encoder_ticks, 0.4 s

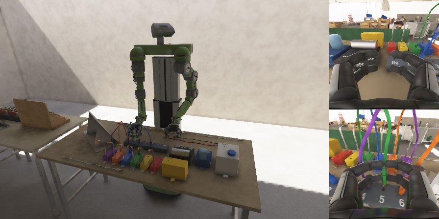R joints -25 -45 40 78 68 23 10, 497 -95 110, 98 9 -17, 11 -99 8, 0, tips 19 -7 129, 18 7 130, -18 11 130, -18 -12 130. L joints -21 -55 32 85 41 40 36, 405 189 99, 99 8 -8, 8 -100 -2, 26, tips 19 21 131, 18 -21 131, -18 -21 131, -18 22 131. Torso joints 777. Base. Camera 1609 543 827, -88 -29 -38, -30 95 -3
1764,1540,2509,2935,2824,2313,2162,0,19,-7,129,18,7,130,-18,11,130,-18,-12,130,1808,1424,2410,3009,2510,2500,2453,26,19,21,131,18,-21,131,-18,-21,131,-18,22,131,777,0,0,2048

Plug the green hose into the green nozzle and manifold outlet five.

1762,1604,2396,2969,2694,2342,2302,0,19,9,117,18,-21,107,-18,-15,109,-18,16,109,1808,1425,2410,3009,2509,2500,2453,26,19,21,131,18,-21,131,-18,-20,131,-18,22,131,777,0,0,2048
